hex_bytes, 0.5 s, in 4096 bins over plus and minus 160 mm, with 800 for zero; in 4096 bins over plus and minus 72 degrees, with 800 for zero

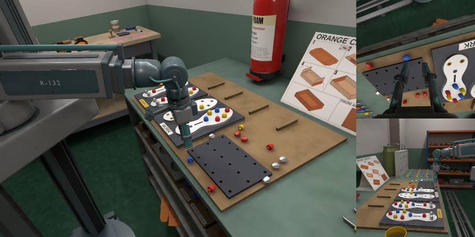R -29 442 561, 4 100 1, -23 0 97, 31. Base. Camera 525, -7 54 84, 99 12 0

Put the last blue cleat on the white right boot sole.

84F72B8DF7F482E81CAD5800800800
